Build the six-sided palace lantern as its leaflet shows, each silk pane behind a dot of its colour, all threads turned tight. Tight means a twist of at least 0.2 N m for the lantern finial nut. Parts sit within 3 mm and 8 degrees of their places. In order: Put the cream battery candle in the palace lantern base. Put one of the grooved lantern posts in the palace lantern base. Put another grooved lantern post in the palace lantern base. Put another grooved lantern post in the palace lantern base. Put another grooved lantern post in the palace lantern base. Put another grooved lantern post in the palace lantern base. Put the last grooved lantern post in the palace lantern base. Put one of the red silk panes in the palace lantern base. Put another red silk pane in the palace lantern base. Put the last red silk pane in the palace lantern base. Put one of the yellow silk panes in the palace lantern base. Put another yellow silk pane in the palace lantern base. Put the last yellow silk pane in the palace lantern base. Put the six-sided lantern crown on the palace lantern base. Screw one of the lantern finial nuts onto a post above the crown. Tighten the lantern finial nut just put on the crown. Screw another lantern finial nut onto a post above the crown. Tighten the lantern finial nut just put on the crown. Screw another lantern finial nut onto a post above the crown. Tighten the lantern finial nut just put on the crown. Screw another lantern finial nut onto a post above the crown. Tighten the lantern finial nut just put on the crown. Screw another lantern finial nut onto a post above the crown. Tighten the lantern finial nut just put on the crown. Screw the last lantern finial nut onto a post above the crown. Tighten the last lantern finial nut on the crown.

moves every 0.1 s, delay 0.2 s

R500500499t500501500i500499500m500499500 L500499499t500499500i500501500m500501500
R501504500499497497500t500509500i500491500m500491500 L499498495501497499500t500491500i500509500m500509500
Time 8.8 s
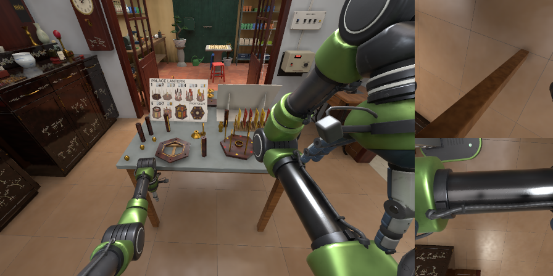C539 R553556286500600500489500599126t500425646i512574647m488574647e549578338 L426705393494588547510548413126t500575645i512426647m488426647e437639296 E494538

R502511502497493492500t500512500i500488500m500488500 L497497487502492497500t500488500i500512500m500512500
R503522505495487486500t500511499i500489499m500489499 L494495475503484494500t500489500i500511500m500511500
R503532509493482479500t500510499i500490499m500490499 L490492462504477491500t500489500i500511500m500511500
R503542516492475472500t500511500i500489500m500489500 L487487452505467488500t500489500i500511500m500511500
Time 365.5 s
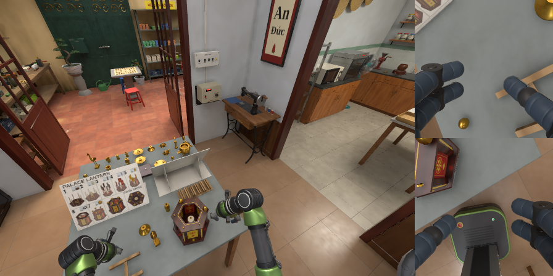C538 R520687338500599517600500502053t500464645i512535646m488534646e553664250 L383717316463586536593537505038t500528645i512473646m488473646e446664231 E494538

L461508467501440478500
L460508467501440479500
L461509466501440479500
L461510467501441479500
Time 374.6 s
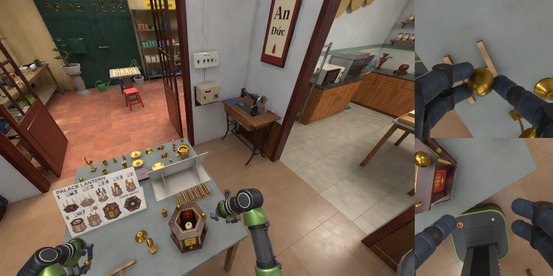C538 R520687337500599517600500502053t500464645i512535646m488534646e553664250 L375711304501600498506502600017t500517645i512482646m488483647e441664235 E494538

L565489541500513498500m500508497
L566489540500513498500
L566489540501513498500
L566490540501513499500
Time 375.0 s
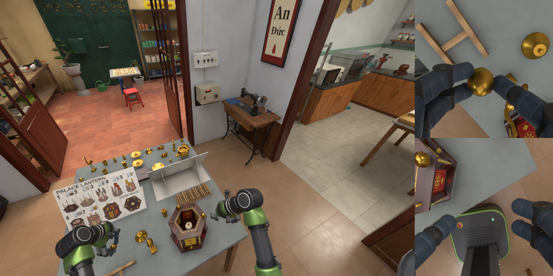C538 R520687337500599517600500502053t500464645i512535646m488534646e553664250 L401707320502600496523503597017t500516645i512482646m488483647e443664235 E494538

L566491539501512499500
L567492539501512499500
L567493539501512499500
L567494540501512499500
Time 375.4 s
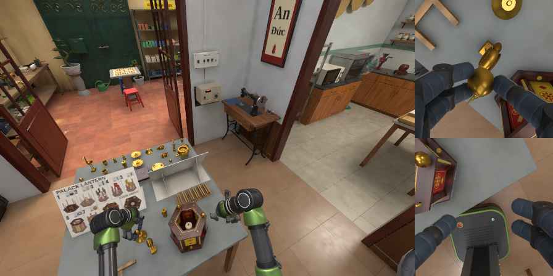C538 R520687337500599517600500502053t500464645i512535646m488534646e553664250 L423704335502600496538503593017t500516645i512482646m488483647e442664241 E494538

L567495540501512499500
L567496539501512500500
L567497539502511500500
L566499540502511500500
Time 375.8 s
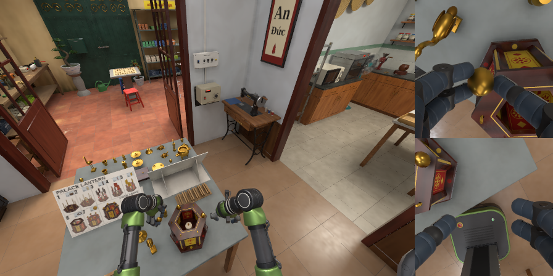C538 R520687337500599517600500502053t500464645i512535646m488534646e553664250 L444703347502600496549502587017t500516645i512482646m488483647e443663249 E494538

L565501541502510500500
L562505540502510500500
L556509536503509501500
L539516525503507500500
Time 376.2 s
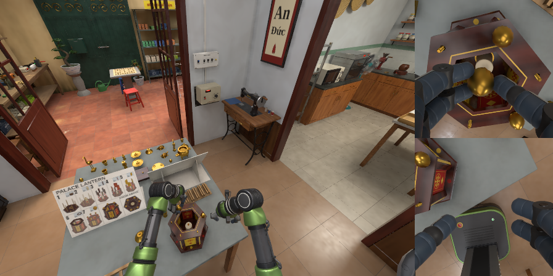C538 R520687337500599517600500502053t500464645i512535646m488534646e553664249 L469703362500600497562502579017t500516645i512482646m488483647e449658267 E494538

L521520514
L507516505
hold
Lt500494498i500505498m500506498
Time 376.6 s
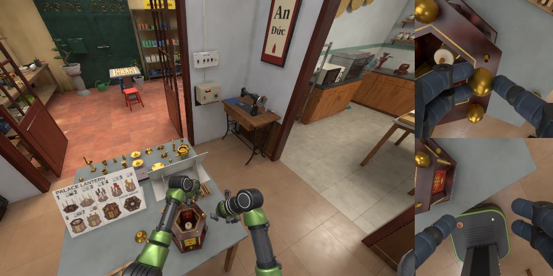C539 R520687337500599517600500502053t500464645i512535646m488534646e553664249 L482708370499600499567501574017t500517645i512482646m488483647e452655273 E494538

L499500499t500496499i500504499m500505498
hold
hold
hold
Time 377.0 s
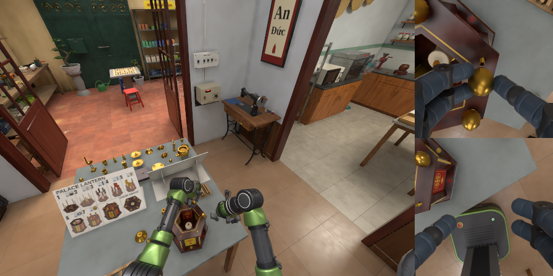C538 R520687337500599517600500502053t500464645i512535646m488534646e553664249 L482710371500600500568500574017t500517645i512482646m488483647e453655273 E494538

L499499499
hold
hold
L498500500
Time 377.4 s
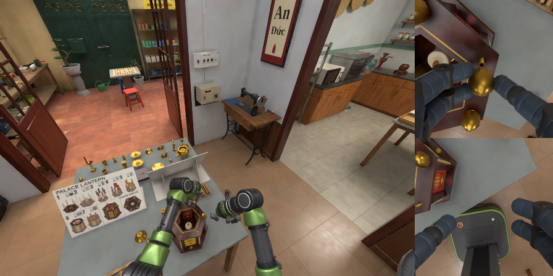C539 R520687337500599517600500502053t500464645i512535646m488534646e553664249 L482710371500600500568500574017t500517646i512482646m488483646e453655273 E494538

L497501501
L496502501
L496502501500500501500
L497503501
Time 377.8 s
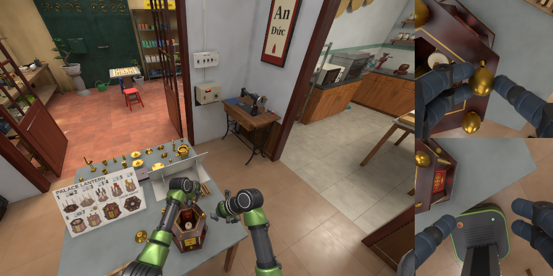C538 R520687337500599517600500502053t500464645i512535646m488534646e553664249 L481711372500600500568500574017t500517646i512482646m488483646e452655274 E494538

L498504501
L499505500
L500505499
L500505499
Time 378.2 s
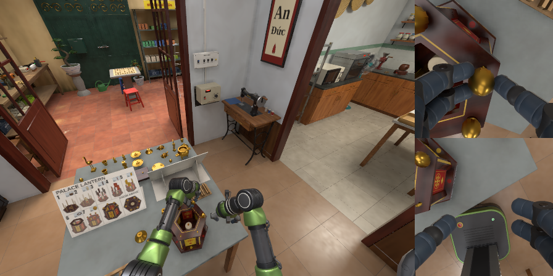C539 R520687337500599517600500502053t500464645i512535646m488534646e553664249 L480712372499600500568501574017t500517646i512482646m488483646e452654274 E494538

L500505498
L499505498
L499505499
L499504499
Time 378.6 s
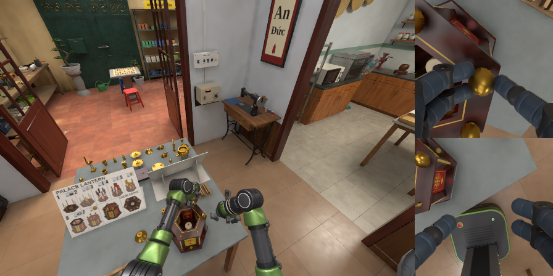C539 R520687337500599517600500502053t500464645i512535646m488534646e553664249 L480714372499600500568501574017t500517646i512482646m488483646e452654274 E494538

Lt500494498
Li500503499m500504499
Lt500493498i500504499m500505499
Lt500492497i500504498
Li500505498m500506498
